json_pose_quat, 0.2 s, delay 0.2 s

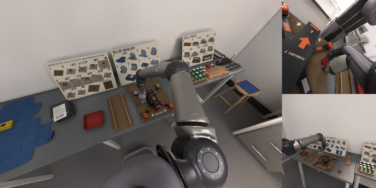R 451 -181 50, -1 0 -100, -94 33 1, 18, tips 11 22 104, 19 53 105, 6 52 106, -8 36 47. Base. Head -22 55. Camera 119 -28 665, 53 -21 -82, -38 -93 0
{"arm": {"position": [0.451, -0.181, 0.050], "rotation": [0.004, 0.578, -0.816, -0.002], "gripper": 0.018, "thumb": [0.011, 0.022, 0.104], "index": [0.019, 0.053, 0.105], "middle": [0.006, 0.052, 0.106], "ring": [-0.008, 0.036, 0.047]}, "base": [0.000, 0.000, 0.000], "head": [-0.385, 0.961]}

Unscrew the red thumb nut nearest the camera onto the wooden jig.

{"arm": {"position": [0.453, -0.179, 0.014], "rotation": [0.001, 0.579, -0.816, -0.001], "gripper": 0.004, "thumb": [0.011, 0.023, 0.104], "index": [0.019, 0.052, 0.105], "middle": [0.006, 0.051, 0.105]}}
